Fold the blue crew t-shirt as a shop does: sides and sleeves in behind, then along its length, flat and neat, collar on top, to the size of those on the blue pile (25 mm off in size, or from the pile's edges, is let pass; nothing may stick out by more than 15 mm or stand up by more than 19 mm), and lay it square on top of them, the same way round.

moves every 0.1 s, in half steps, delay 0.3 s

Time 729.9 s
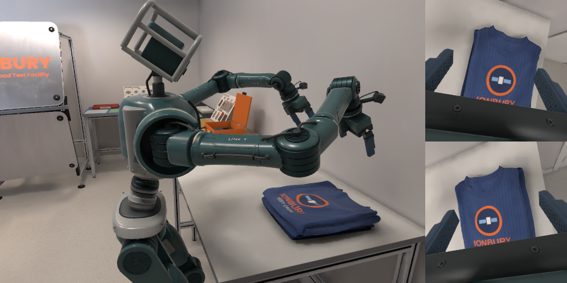C516 R611560452545583533528522406110e542543380 L593560511555583499525482405110e509520564

R474432511491500496500 L484430477510500501500
R476436510491500496500 L486436476508500502500
R485460506 L491460484
R497486502 L497486495
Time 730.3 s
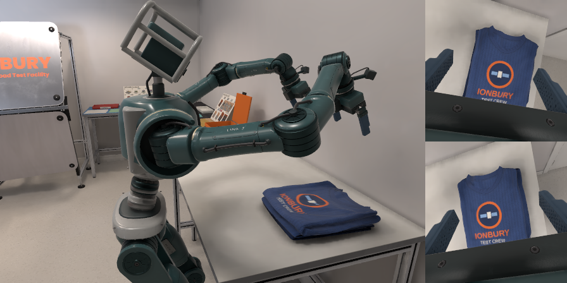C516 R605544454546585526529513405110e541531385 L589544506553585506525491404110e508510554

hold
hold
hold
hold
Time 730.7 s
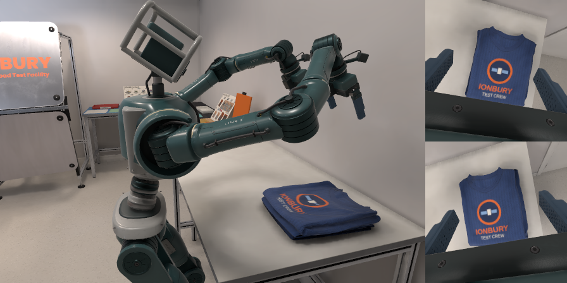C516 R602536455548585523529510405110e541527387 L587536503552585508525494403110e508507551

R503530485509498504500
R503556470519498510500
R507566461525498511500
R508564465524498509500
R505562469522498510500
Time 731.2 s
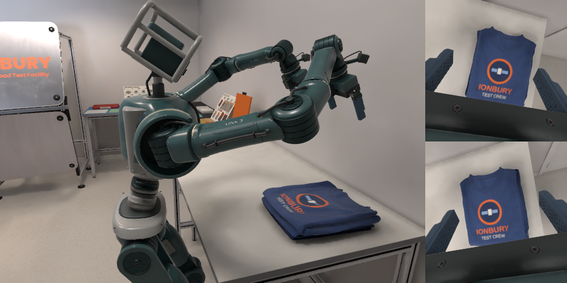C516 R602539455546585525530512405110e541529385 L587536503552585508525494403110e508507551

R506560471522498510500
R506558471522498510500
R506556474522498510500
R504554479522498510500
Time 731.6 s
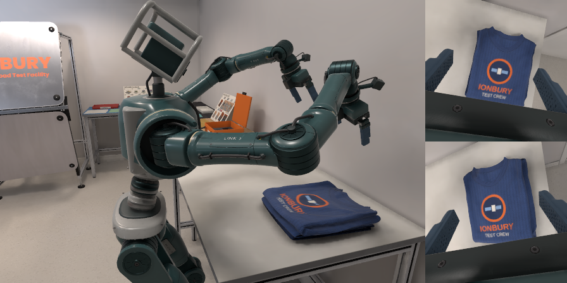C516 R604553447539582541529531409110e538541373 L588536503552585508525494403110e508507551

R504552484522498510500
R503548489522498510500
R503546494520500511500
R502544496520500511500
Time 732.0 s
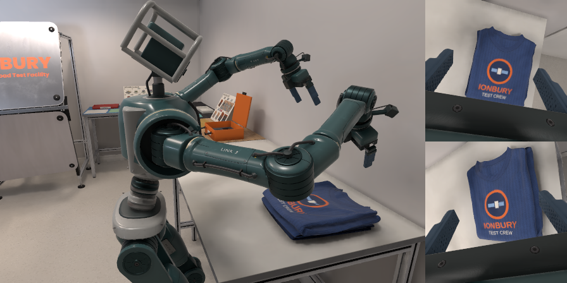C516 R605565441533577555527548417110e534551366 L588536503552585508525494403110e508507551

R503542498520500511500
R505540501522500510500
R506540503523500512500
R508538502524502514500
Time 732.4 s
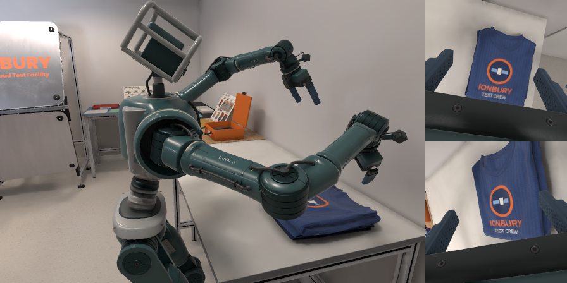C516 R606577439525569568523564427110e531560363 L588536503552585508525494403110e508507551

R511536503522502515500
R512534505522500515500
R512534505522500515500
R512534505521500513500
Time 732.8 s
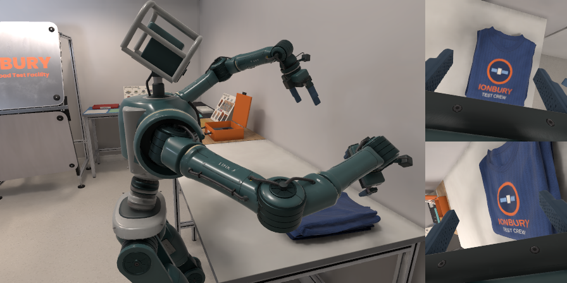C516 R607584440520559578517576438110e530565363 L588536503552585508525494403110e508507551

R514532504520500514500
R514532504517500513500
R512532505516500512500
R511530503512500509500
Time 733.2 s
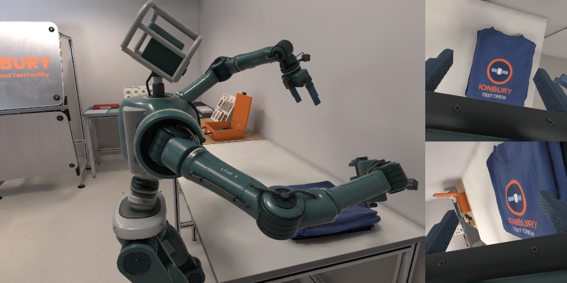C516 R610592441514547587508587452110e531572368 L588536503552585508525494403110e508507551

R510530501509500508500
R508528502507502505500
R506530503505500504500
R506528503
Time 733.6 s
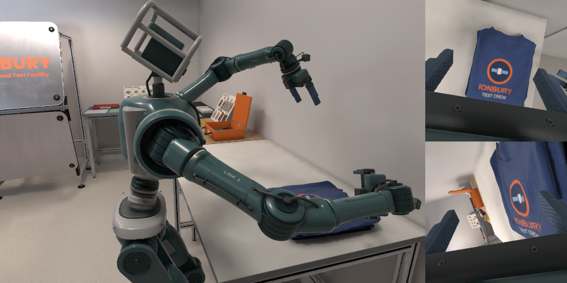C516 R613599441510538592500593462110e533576374 L588536503552585508525494403110e508507551

R504528507500500500500
R501528506
R501526509
R502524511
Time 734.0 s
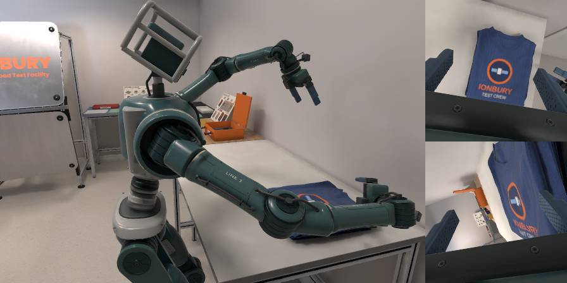C516 R614606442509534594496594466110e535580379 L588537503552585508525494403110e508507551

R500524512
R498524513
R497522511
R498514508
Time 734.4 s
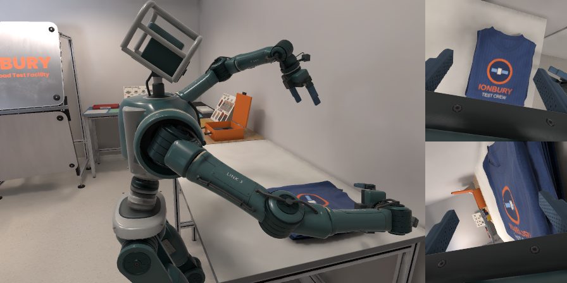C516 R614611444509534594497594466110e536582382 L588536503552585508525494403110e508507551

hold
hold
hold
R500504504
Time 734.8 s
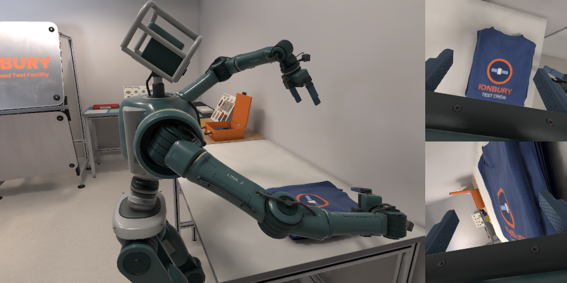C516 R614615446509534594497594466110e536583384 L588537503552585508525494403110e508507551

R498508508
R497510511
R496508509
R496506509
R497504511
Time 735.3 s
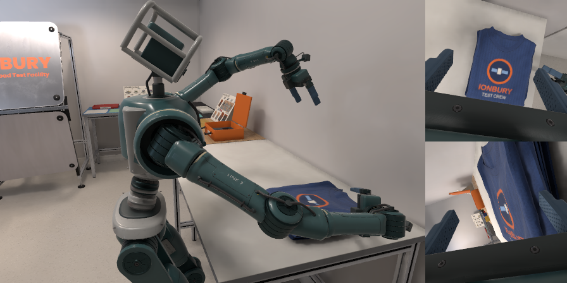C516 R614616447509534593497594466110e535583384 L588537503552585508525494403110e508507551

R497502511
R497500511
R497500511
R495500512
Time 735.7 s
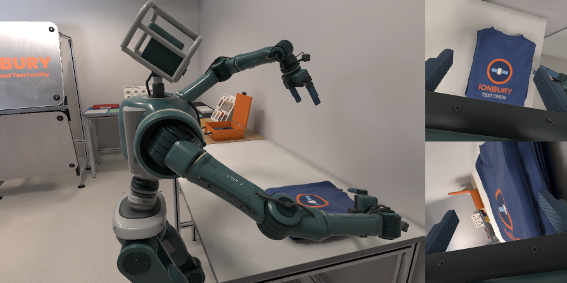C516 R613617450509534593497594466110e535584384 L588536503552585508525494403110e508507551

R495502512
R497502511
R497500511
R495500512
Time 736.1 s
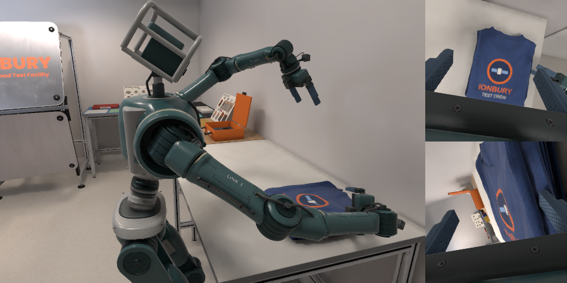C516 R612617452509534593497594466110e535585384 L588536503552585508525494403110e508507551

R497500511
R497500511
R497498511
R496498509
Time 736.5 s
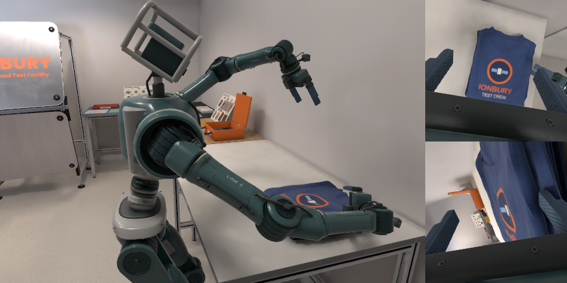C516 R611618455509534593497594466110e535585384 L588536503552585508525494403110e508507551

R496498509
R497498511
R499496510
R498496508
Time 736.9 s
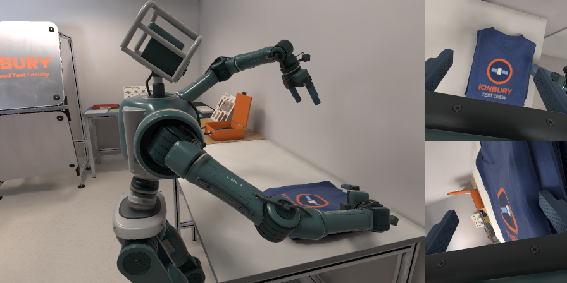C516 R611617457509534593497594466110e534586384 L588536503552585508525494403110e508507551

R499498505
hold
hold
R500502500
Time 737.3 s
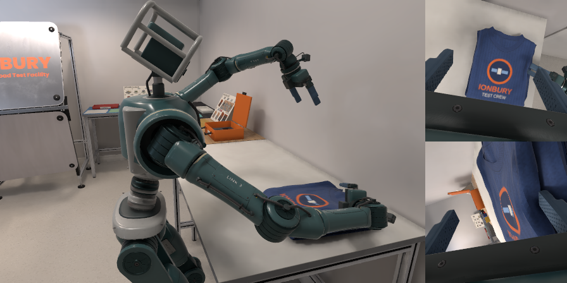C516 R610617459509534593497594466110e534586384 L588537503552585508525494403110e508507551

R500504500
R500506500
R500506500
hold
hold
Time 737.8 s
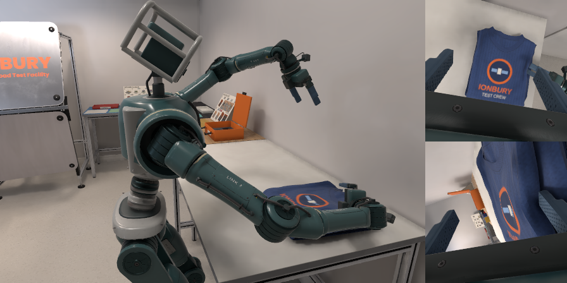C516 R610617459509534593497594466110e534586385 L588536503552585508525494403110e508507551

R498502501
R499502503
R499502505
R498502508
R498502508
R496502509
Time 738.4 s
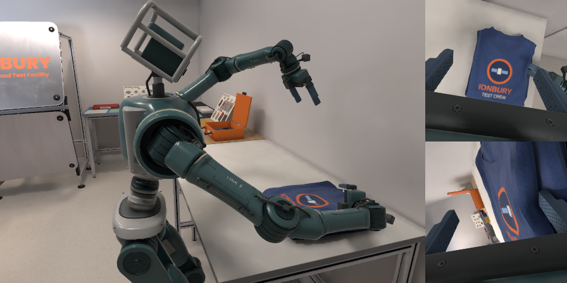C516 R610618459509534593497594466109e534586385 L588536503552585508525494403110e508507551

R495502512
R495500512
R498500508
hold
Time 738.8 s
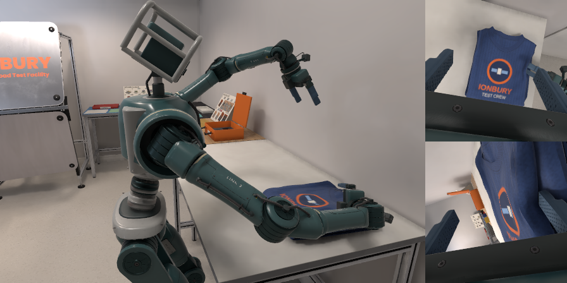C516 R610618461509535593497594466109e534587385 L588536503552585508525494403110e508507551

hold
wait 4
R499502505
R498502508
R498502508
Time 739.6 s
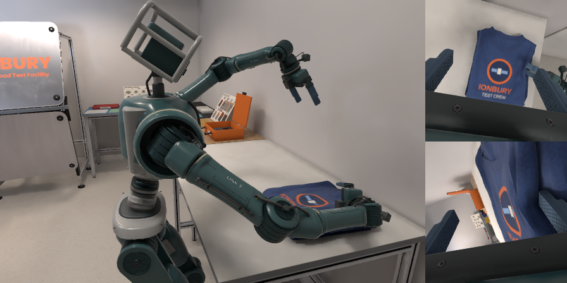C516 R609618462509535593497594466110e534587385 L587536503552585508525494403110e508507551

R498500508
R496500509
R496500509
R498502508
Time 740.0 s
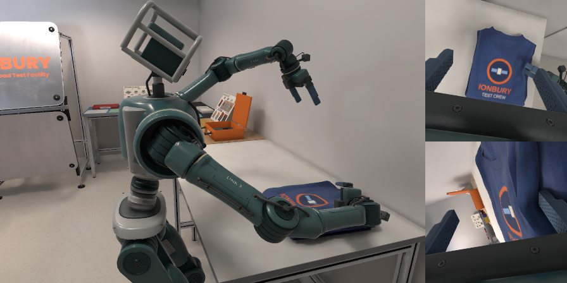C516 R609618463509535593497594466109e534587385 L587536503552585508525494403110e508507551

R500502507
R499500505
R499500505
R499500505
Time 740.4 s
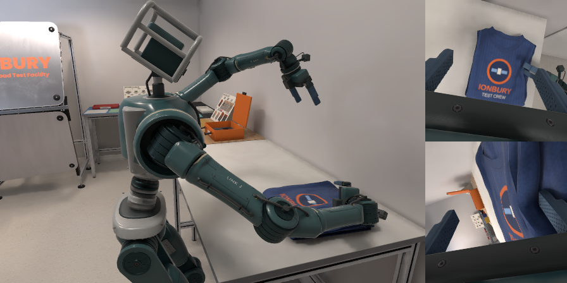C516 R608618465509535593497594466109e534587386 L587536503552585508525494403110e508507551

R499498505498500501500
R499498505
R500496504496500500500
R500494504494500501500
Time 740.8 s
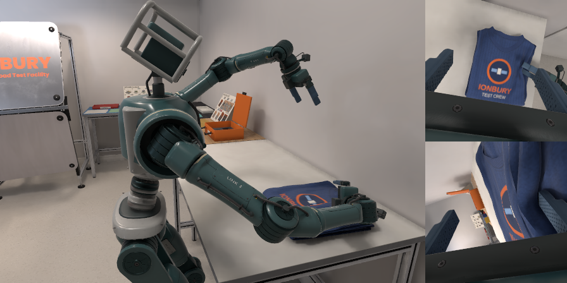C516 R608618466509535593497594465110e534587386 L588536503552585508525494403110e508507551

R502492503491500501500
R502494503491500501500
R500494504491500501500
hold
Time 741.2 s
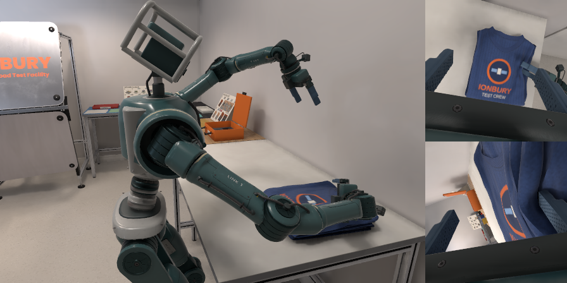C516 R608617467509539592496592461110e535586385 L588536503552585508525494403110e508507551

hold
hold
R502500499
R502500499500500500460
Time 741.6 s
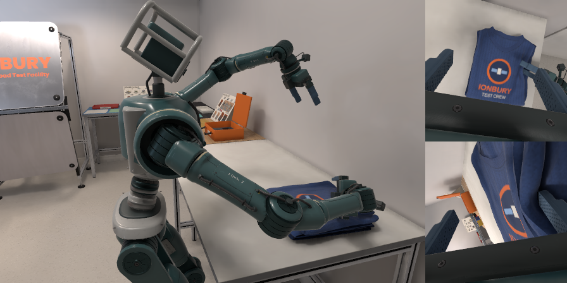C516 R608616468509543590496590457110e536584385 L588536503552585508525494403110e508507551

R500504500498500501460
R499510498496500500460
R500514496494500501460
R500514496494500501500
R500514496493500500500
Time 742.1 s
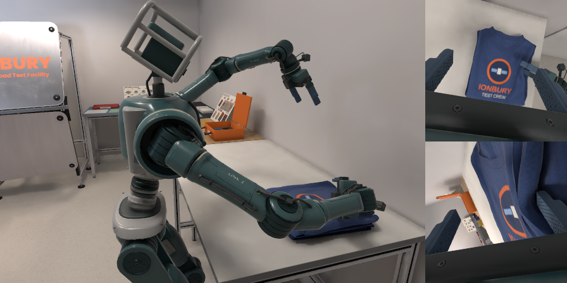C516 R608616467509544589496590456100e536584385 L588536503552585508525494403110e508507551

R500512496493500500500
R500512496494500501500
R500512496494500501500
R499508498496500500500
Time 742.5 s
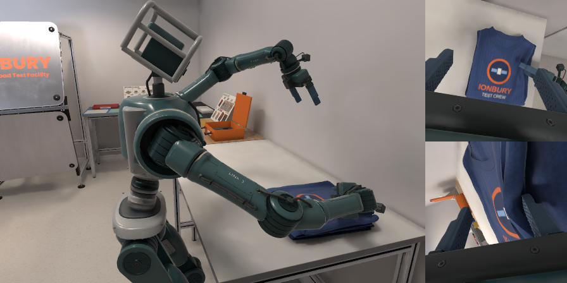C516 R608620466509549587495587451060e536583385 L588537503552585508525494403110e508507551

hold
hold
hold
R500502500500500500497
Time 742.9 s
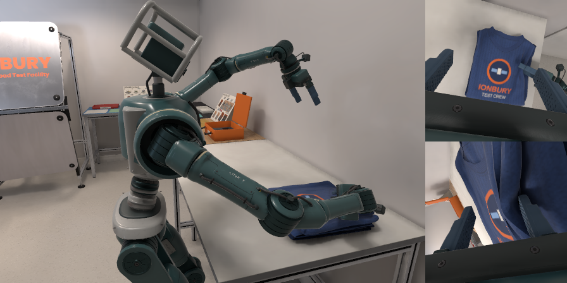C516 R608622466508552585495585448060e536583385 L588537503552585508525494403110e508507551

hold
R499504498500500500497
hold
R501502497500500500497
R501502497
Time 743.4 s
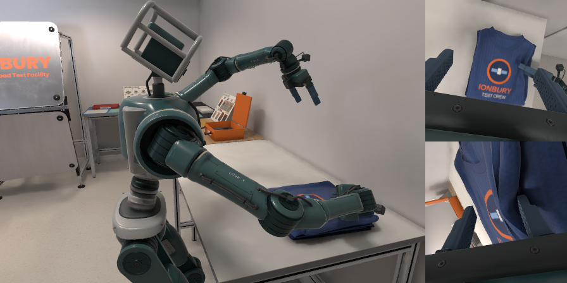C516 R608622466509552585495585448054e536583385 L588536503552585508525494403110e508507551

R499504498500500500497
hold
R500502500500500500497
R502502499
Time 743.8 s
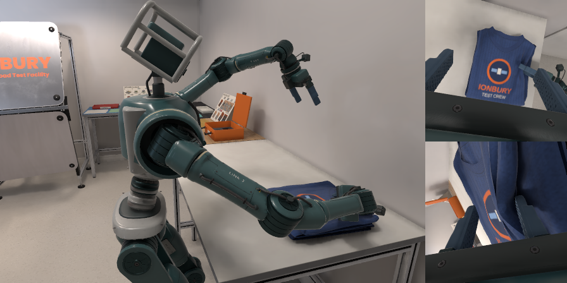C516 R608623465508552585495585448048e536583385 L588536503552585508525494403110e508507551

R501502497500500500497
R499502498
R499504498500500500497
hold
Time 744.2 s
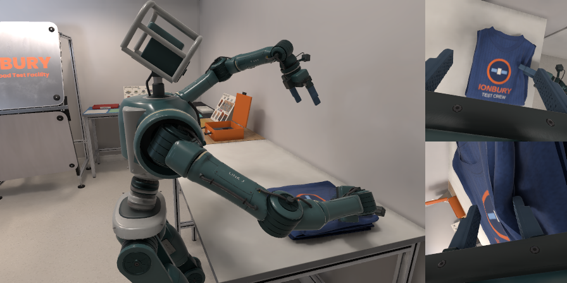C516 R608623465509552585495585448045e536583385 L588536503552585508525494403110e508507551

R499502498500500500497
R499504498
R501504497500500500497
hold
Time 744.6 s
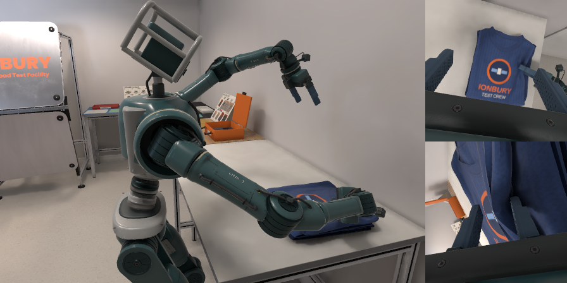C516 R608624464509552585495585448039e536583385 L588536503552585508525494403110e508507551

R500502500500500500497
R499504498
R499504498500500500497
R501502497
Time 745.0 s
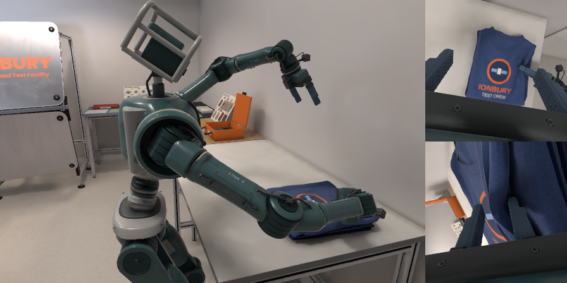C516 R608624464509552585495585448033e536584385 L588537503552585508525494403110e508507551

R501502497500500500497
R499504498
R499504498500500500497
hold
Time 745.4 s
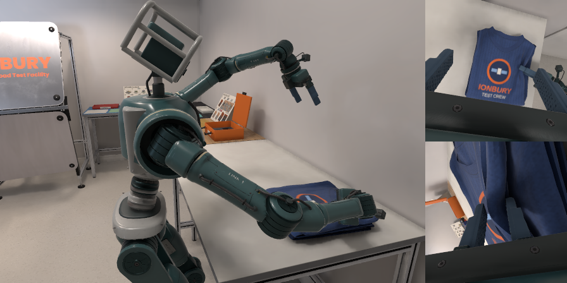C516 R608625464509552585495585448024e536584385 L588536503552585508525494403110e508507551

R501502497500500500497
hold
R500504500500500500497
R500504500
